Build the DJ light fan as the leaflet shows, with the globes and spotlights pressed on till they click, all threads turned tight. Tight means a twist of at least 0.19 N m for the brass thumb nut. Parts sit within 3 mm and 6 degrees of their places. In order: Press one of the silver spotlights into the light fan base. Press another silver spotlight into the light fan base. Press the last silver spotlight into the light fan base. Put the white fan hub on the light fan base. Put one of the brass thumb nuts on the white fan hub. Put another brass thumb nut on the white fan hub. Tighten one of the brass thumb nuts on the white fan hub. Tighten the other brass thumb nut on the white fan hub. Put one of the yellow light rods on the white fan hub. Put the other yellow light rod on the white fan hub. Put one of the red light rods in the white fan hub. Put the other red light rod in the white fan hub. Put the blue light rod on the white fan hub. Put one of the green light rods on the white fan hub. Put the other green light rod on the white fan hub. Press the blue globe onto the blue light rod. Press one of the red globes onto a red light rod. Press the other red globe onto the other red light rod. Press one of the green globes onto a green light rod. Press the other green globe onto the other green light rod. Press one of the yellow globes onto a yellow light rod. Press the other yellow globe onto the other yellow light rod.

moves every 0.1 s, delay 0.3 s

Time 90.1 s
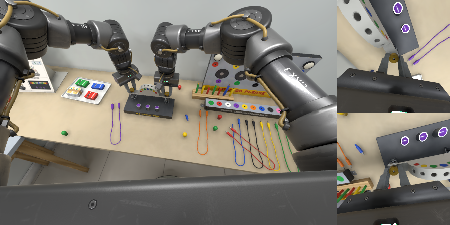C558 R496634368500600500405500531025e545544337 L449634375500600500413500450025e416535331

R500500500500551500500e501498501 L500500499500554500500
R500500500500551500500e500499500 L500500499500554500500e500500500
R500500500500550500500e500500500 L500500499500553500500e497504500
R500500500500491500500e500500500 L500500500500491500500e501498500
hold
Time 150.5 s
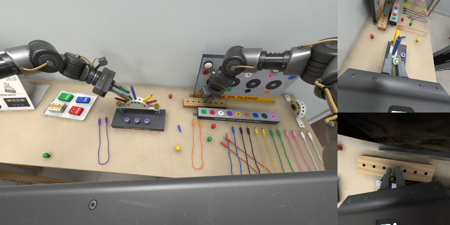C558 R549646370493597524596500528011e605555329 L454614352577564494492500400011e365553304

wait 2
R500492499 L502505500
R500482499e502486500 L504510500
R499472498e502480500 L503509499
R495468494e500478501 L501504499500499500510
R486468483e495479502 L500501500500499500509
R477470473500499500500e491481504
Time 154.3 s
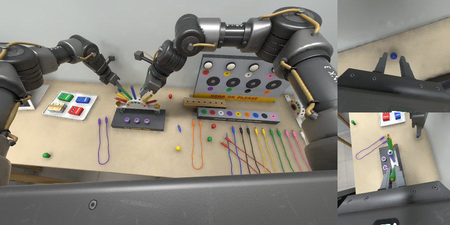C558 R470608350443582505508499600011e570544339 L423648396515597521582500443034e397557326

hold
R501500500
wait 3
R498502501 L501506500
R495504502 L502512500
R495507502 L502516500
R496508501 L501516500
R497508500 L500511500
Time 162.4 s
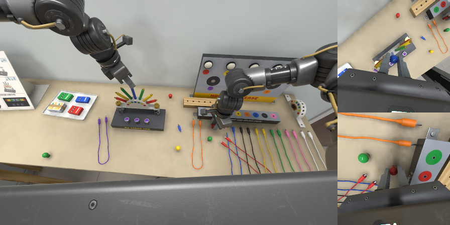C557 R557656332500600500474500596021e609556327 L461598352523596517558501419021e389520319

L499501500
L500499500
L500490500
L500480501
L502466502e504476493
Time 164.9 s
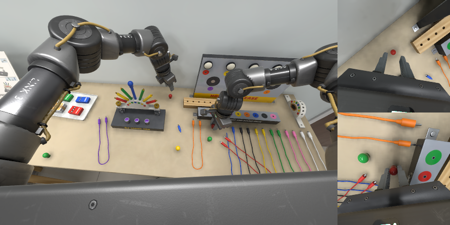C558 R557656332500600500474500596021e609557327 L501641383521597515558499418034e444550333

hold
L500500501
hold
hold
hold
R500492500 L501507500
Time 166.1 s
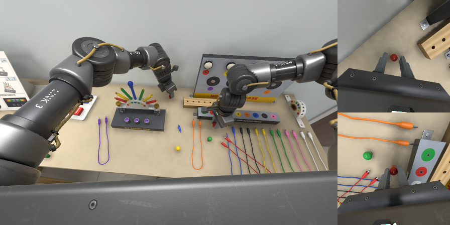C558 R556646331499600501474499596021e611548326 L502653383521597515557500418034e449560331

R461456500501499523500
R455462509501499524500 L500501500
R450468516502500524500
R446477522502500524500
R445485525502500524500e495523504 L499499500
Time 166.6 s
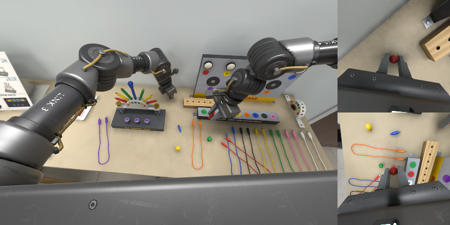C558 R540621329469595503475489596021e620539319 L502656383521597515557500418021e450562331

R445494527502500524500e491529507 L500491500e498491502
R446501526502500524500 L500480500500501499500
R447507522502501523500 L500464500500507496500
R452513516502501521500 L498455498500514494500
R462512510502501517500 L492447498501520491500
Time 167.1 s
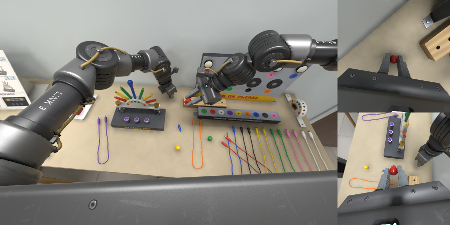C558 R512611341433574505482477596021e617551322 L502653383521597515557500418021e448558332

R474511505502501512500 L484448495501523488500
R487506502 L472455493502524487500e442471498
R495503500500500502500 L463461491503525486500
L456471488505524486500
L452478487506523486500
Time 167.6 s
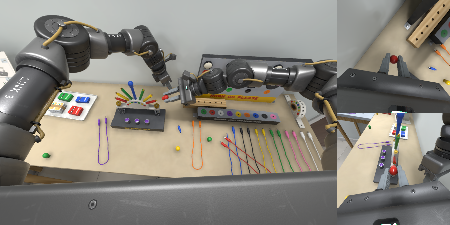C558 R492617348414550507490470595021e611569323 L497629382538592507529496405021e426542333

L450484487507522485500
L449487486507522484500
R501500499 L448491484508521484500
L449492483509520484500
L449493483511519483500
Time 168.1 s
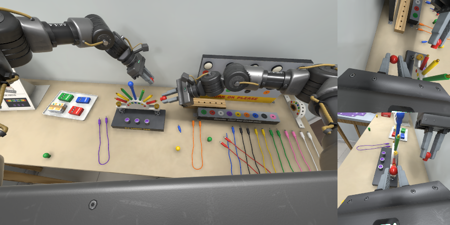C558 R492617348414550507491470595021e611570323 L473617375561579496487505401021e394539325

R500500500 L449494482512518483500
L449496481512517482500
L450497479512516482500
L453499478512515482500
L460501477512513483500
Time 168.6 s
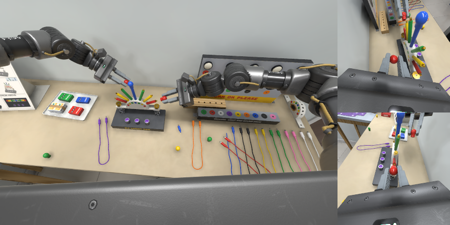C558 R492617348414550507491470595021e611570323 L446613366579559484459531414021e374543313

L476506480509509487500
L492510484507506490500
L505511490505505493500
L511509495504504494500
L509504499
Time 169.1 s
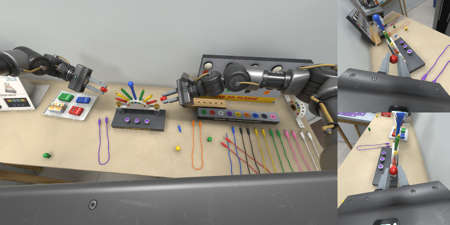C558 R492617348414550507491470595021e611570323 L426614355589539475455560433021e366550306

L504501500501500499500
hold
L500500499
L500500499500500500500
L500500500
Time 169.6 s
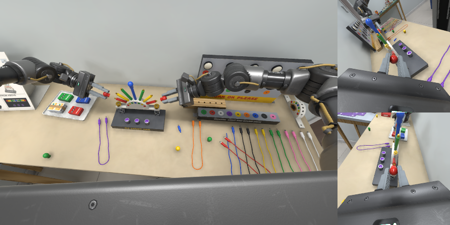C558 R492617348414550507491470595021e611570323 L429617353590534473457566439021e367553306

hold
hold
hold
R495504501501500502500 L503504499500500497500
R490508502501500504500 L507507498500500494500
R489508502500500504500 L508508498
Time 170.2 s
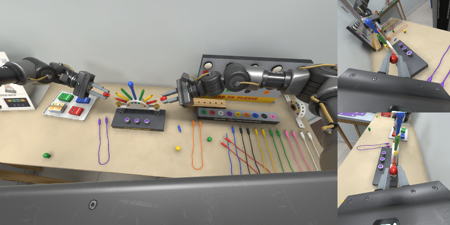C558 R492617348414550507491470595021e611570323 L429617353590534473457566439021e367553307

R491505502 L508505499
R493503501 L508503499
R494502500 L507502499
R494501500 L506502499
R494501500 L506502500
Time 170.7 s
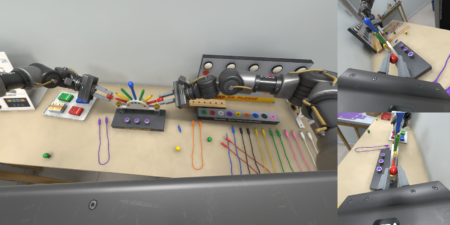C558 R487621349411546507492469595021e608575324 L433620353592529473460568439021e368559307

R492503500e493499505 L508503500
R491505500 L510504499
R487506500 L512506499
R484508501 L515508499
R484509501 L515508500
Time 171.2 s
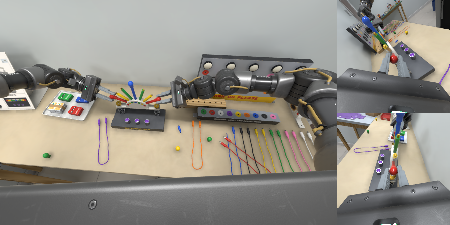C557 R485621349411546508492469595021e605574326 L435620353592529473460569439021e368559308

R487508500 L513509499
R495504499 L508506499
R501501499 L502503499
R502500499 L501502499
L501501499499500501500
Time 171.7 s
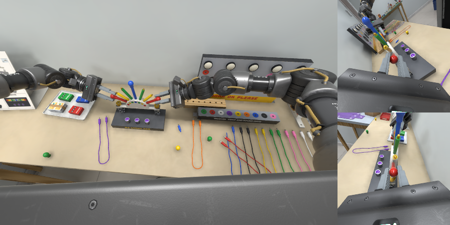C557 R484621350411545508493468595021e604575326 L436620353592528473461569439021e368560308

hold
hold
R499501500 L501501499500500500513
R496502501 L500501499
hold
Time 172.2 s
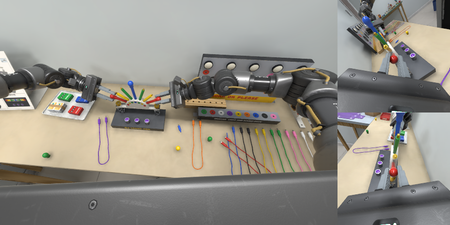C558 R484621349411546508493469595021e605575325 L436620353592528473461569439021e368559307

R497502500500500499513 L499500500
L490496501
R498501500 L480491501500501501500
R498501500500500500500 L466486500503503506500
R501499500 L456482498506505511500
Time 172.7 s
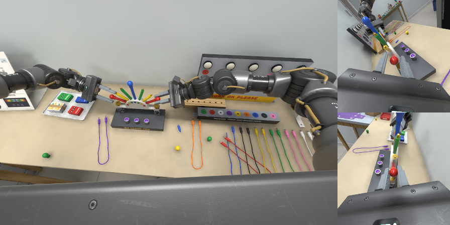C558 R483621349412546508492469595023e603575326 L434620353592528473461569439034e367559307

R510495499 L451482490508506515500
R519490498 L450485483509508517500
R526487497499500497500 L455490479508508516500
R530486497499499493500 L462493477507507514500
R534486498498499490500 L465497475507507514500
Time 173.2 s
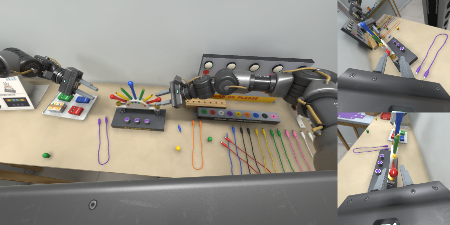C558 R487620349412546508492469595034e607574324 L412612349582549470443565450034e365538304

R541484495497499485500e520457496 L462500468507509516500
R549481491496499481500e519448495 L458503461507511518500
R553481485496498478500 L456506456507512519500e480492472
R553485477496498477500 L458511454507512519500e475502465
R551492470496499476500 L459516455507513519500e474505461
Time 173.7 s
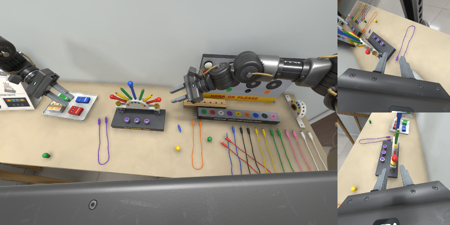C558 R507611346424564504485475596034e618555321 L391611334561573469421552467034e361525296

R549501465496499476500 L461521456506513519500e477506462
R545512462496498477500 L464526458506513519500e478513462
R542523461496499477500 L466531460506513519500e481517465
R534534465496499481500 L470536465505512519500e486522474
R528542470497499487500 L474542469504511517500e489526480
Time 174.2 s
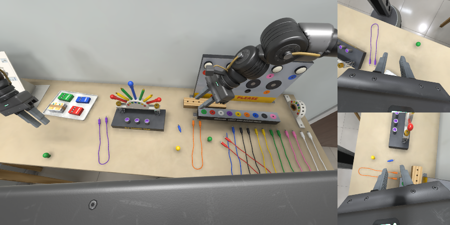C558 R533609331456590498475490596034e623536317 L371620311525592470403524492034e348529277

R521549477498499493500 L481545477502507511500e491530486
R516551483 L489543485501503505500e496528495
R511552488 L494534492e498521499
R507548493 L498523496e499513501
R503536497 L499511499e500506501
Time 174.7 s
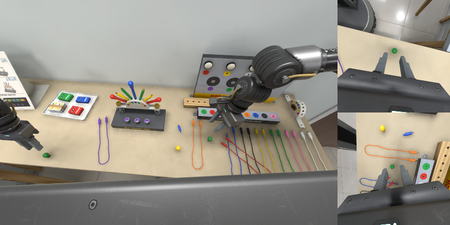C558 R547632316475597494473499596034e623546318 L359642297498596474400501508034e343542267

R501523498
R500511499
hold
hold
hold
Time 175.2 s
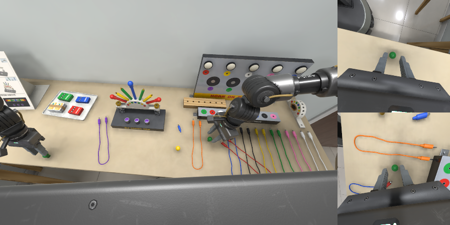C558 R549648314475597493473500596034e623558317 L358648296498597474400500508034e343546268

hold
R499506501 L501506499
R499512502e499505501 L502512498e500510500
R499515501e496509501 L502516498
R499514501500500499500e497511501 L500516499
R499510500 L500511501
R500506500500500500466 L500506500501500500466e500505498
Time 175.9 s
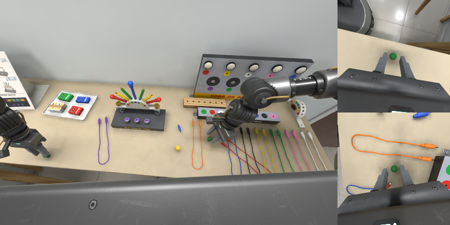C558 R548652315475597493473500596034e622561317 L358652295498597474400500508034e343549268

L500503500e499505498
R500501499 L500502499e500502500
R500501499 Le500501501
hold
hold
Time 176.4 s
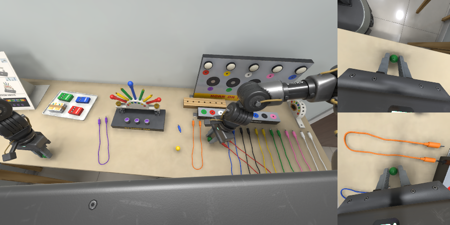C558 R548656315475597493473500596022e621563318 L358656295498597475400500508021e343551269

R500499500 L500499500
R501491500 L500491500500498500500
R500480500 L501479500500495500500
R498465501500501501500 L504464502501489499500
R496454501500502503500 L509453506502484498500
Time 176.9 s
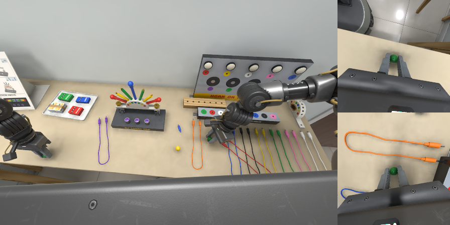C558 R548655314475597493473500596021e622563317 L358656295498597475400500508021e343551268

R491448504500502504500 L516450511501480497500
R485448507500502504500 L522450515501479497500
R478450511500502504500 L527453520500479497500
R473451514500502505500e489464507 L530455523499479497500e505470513
R471454516500502505500e486466507 L533457524499478496500e507472515
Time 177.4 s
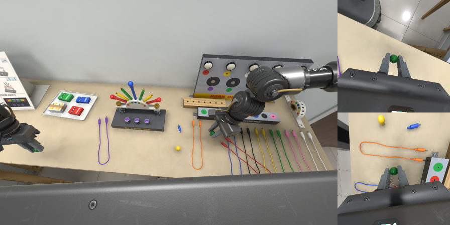C557 R545634316471596495476498597021e624548318 L363634299507597478402503482021e341544261

R468456516500502505500e484469508 L535459525499478496500
R465458517500502505500 L537463526498479496500
R463460519500502505500 L539465528498479495500e511476519
R460463521500503506500 L540467530498479495500e512476519
R459466521500503506500 L541468530497479495500e512481520
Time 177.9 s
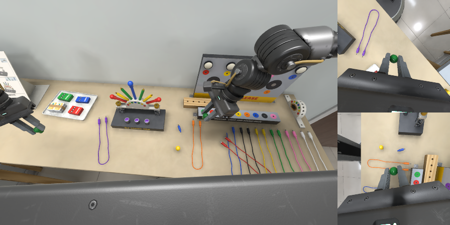C558 R530608324463593496480496598021e615530322 L380611311521596483417508445021e345531269

R458470521500502505500 L542471529496479495500e513485521
R455473522500502505500 L543473530496479494500
R452478523500502505500 L544476532496480494500
R451483523500503506500 L545479532496480494500
R450494523500503506500 L547484532495480494500
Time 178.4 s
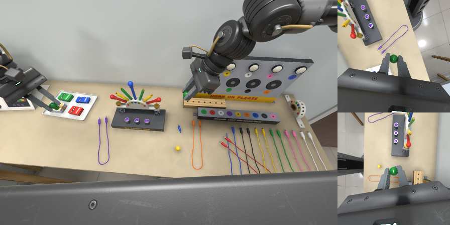C558 R509590335454589497485495599021e599522328 L402594326534593488444510418021e352521280

R451504521501502505500e461508513 L548488532494480493500
R458517517501502505500e466514511 L549496531494480493500
R466526512500502504500 L549504529494480493500
R479526507500502503500 L544516523493482493500
R489519503501501503500 L537524517494484494500
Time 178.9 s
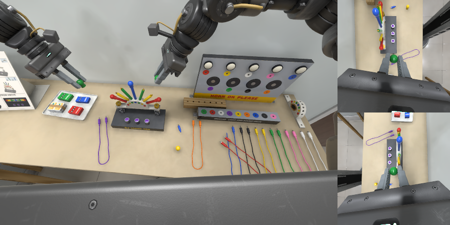C558 R483586346446584499489494599021e579524335 L427585343547588494478505403021e361520295

R497511501 L524524509495487495500
R499504499 L513519503497491497500
L504510500
L500504499500499499500
hold
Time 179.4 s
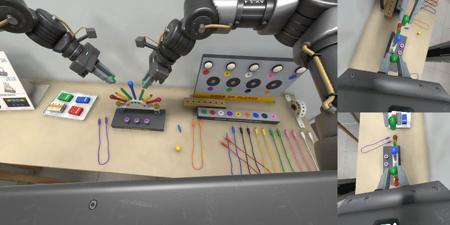C558 R474596349442582501491493599021e575532337 L445594352557582499506494400021e366530303

hold
hold
hold
hold
R500504502499500502500 L501504499500500499500
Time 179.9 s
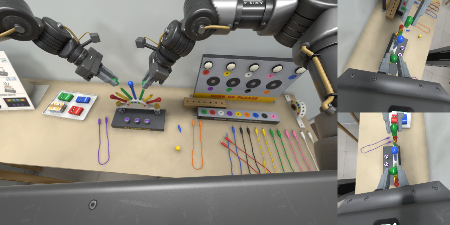C558 R474596349443582501491493599021e575532337 L446596352558582500508494401021e366531304

R499508504498500503500 L503509500500500497500
R498510504499500503500 L504511500
R497509502 L503509500
R497508500 L503507499
R497506499 L503506499
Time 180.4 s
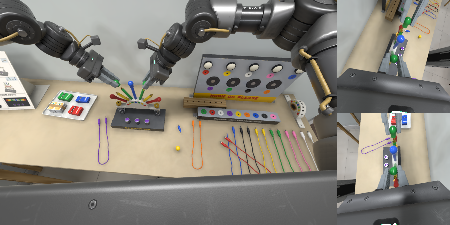C558 R474599350440580499491494599021e576535337 L447599352560580500508494401021e365533304

R497505499 L504505499
R497505500 L504505500
R496507501 L504507500
R496510501 L504509500
R496513500 L505513499
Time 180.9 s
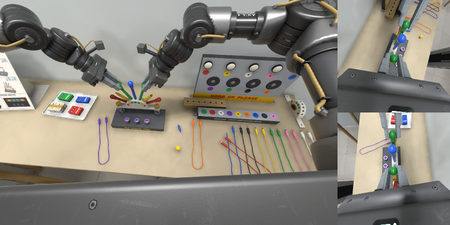C558 R472602350440580500491494599021e575538338 L449602352560580500508494401021e366535305

R494516500 L506516499
R495517501 L504517500
R496516502498499498500
R499510503 L500510502498500501500
R501504502 L497504501
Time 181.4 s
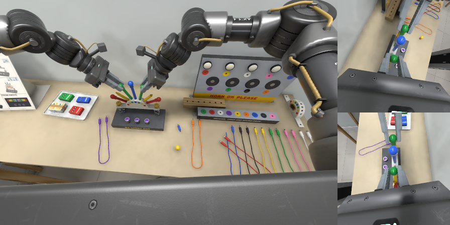C557 R470603352438579501492492599021e573540340 L450603353560580502508496400021e366537307

R500502502 L498502501
hold
hold
R500502500
R500502500500500500513 L500501501500500500513
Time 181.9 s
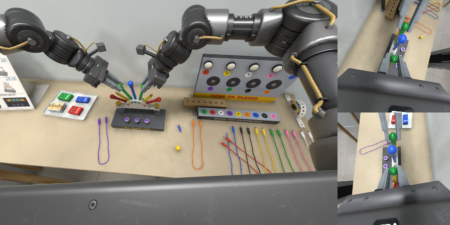C558 R471603350440580499491495599021e574539338 L449603352560580500508494401021e366536305

R500501501 L500500501
hold
R501499500
R502498499 L499498500
R504492499 L496491500
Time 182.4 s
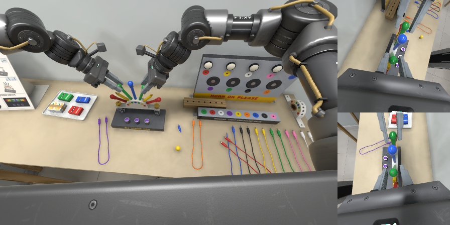C558 R471603350440580499491494599034e574539338 L449603352560580500508494401034e366536305

R507484499 L492483500e497487494
R513475498500500498500e510477496 L487476499
R520471494500500496500 L481474498
R530476486500500493500 L468478495
R538486477500500491500 L456486492
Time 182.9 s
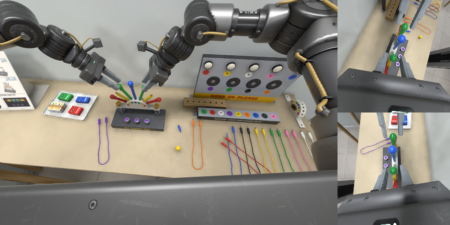C558 R475597350441580499491495599034e576534337 L446597352560580500508494401034e365532302

R541497470500500490500 L448493489
R541507465500500490500e520486491 L445497488
R537517462500500490500e515492494 L445499488
R533524461500500489500e506497498 L446502487498499501500
R528530461499500489500e496501501 L445504487494492504500
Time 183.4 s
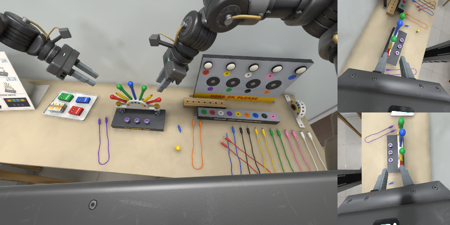C558 R494591337453588500490495599034e587523333 L423590348560580501509494401034e355530289

R522534462499500489500 L444507486489484507500
R516538465500500490500 L444509486485478510500e495492486
R512541466500500490500 L443509486483474512500e498487490
R508544470500500489500 L443510486483471513500e499487491
R505547473500500489500 L443511485484470514500e499490492
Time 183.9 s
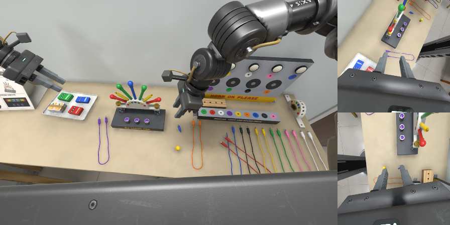C558 R507607318470596500490497599034e584525334 L394592341553585501529482406034e349529278

R502550478500501490500 L442512485485470514500e499495494
R501550483500500490500 L442513484487469514500e498499495
R501549490500500490500 L444514484489469514500e497500492
R501546494501500491500 L444513484490468514500e498498494
R501535497501500494500 L444514484491467514500e498500494
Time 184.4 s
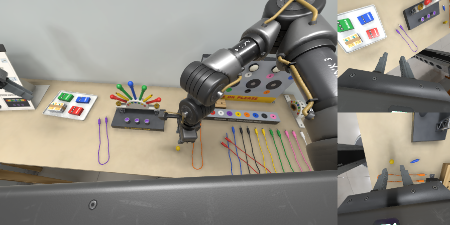C558 R510633304489599500490499600034e561540339 L364598333533594499577473442034e348525273

R501523499500500496500 L444515484493467514500e497504494
R501512500 L444516483495467514500
L444516483496467514500
L445517483497467514500
L445519483499467515500
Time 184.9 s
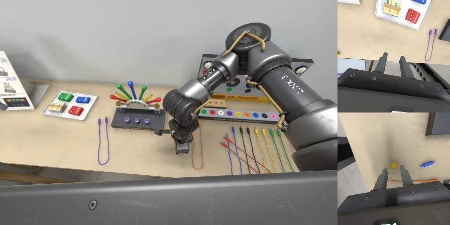C558 R510649303500600500490500600034e551553338 L334606324511599498599489499034e346527269

L446520484501467515500
L446521484502467515500
L447522483504467514500
L447523483505467515500e496523496
L449525483507467515500e497525499
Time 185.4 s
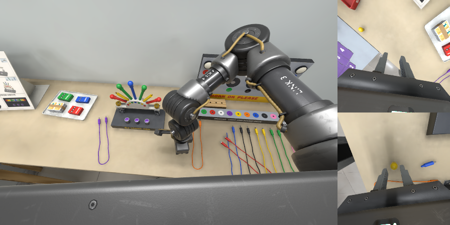C558 R510649303499600500490500600034e551553338 L306616315488599497582511556034e344534267

Re501500500 L450528483508467515500e498526499
L452531485510468515500e498527501
L456534485511469515500e502527504
R501500500 L464537488512472514500e503529503
L473536491512476513500
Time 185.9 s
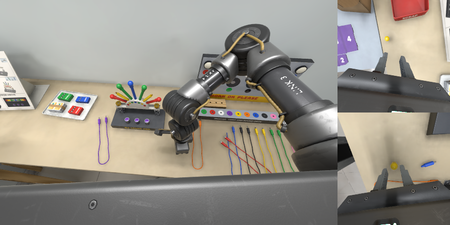C557 R510648303499600500490499600034e552553338 L280629306467594495533516593034e343546267

L484530494510482510500
L492521499507488507500
L497510501504494503500
L500504501
hold
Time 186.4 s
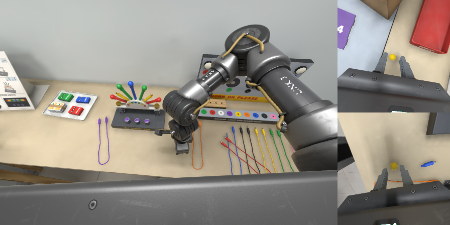C558 R510649303500600500490500600034e552554338 L267647302451587495492501600034e344559269

hold
hold
hold
hold
L501500501
hold
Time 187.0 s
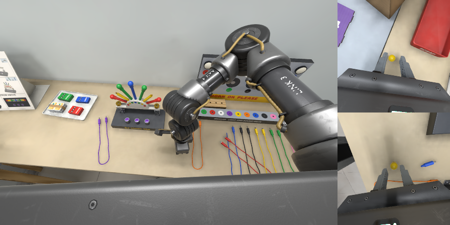C558 R510649303499600500490500600034e552554338 L267648302451587495491500600034e344560269

hold
hold
R499506500500500499500 L501505498e500506497
R499512501 L501511497500499501500e501512498
R499515501 L499515498e504515503
R500514501 L500515500e504515506
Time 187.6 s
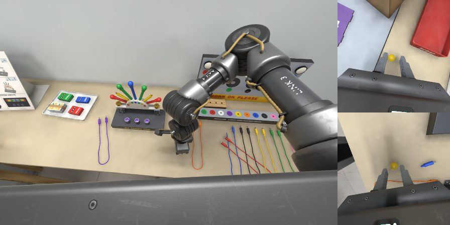C558 R510650303500600500490500600034e551554338 L267648302451587496491500600034e344561269

R501511500 L501511500
R501506500500501500466 L501506500500500500466
L500503500
R500501500
hold
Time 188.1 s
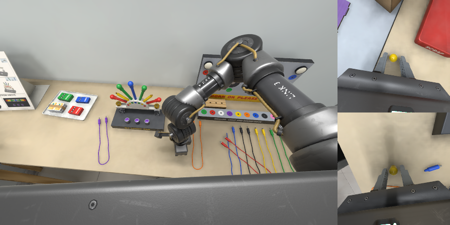C558 R510656303501600500491500600034e551560337 L268655301450586495490500599034e346567271

R500501500
hold
R500499500 L500499500
R500492500 L501491500500502499500
R500481500 L501479500499505497500
R500466499 L502464500498510492500
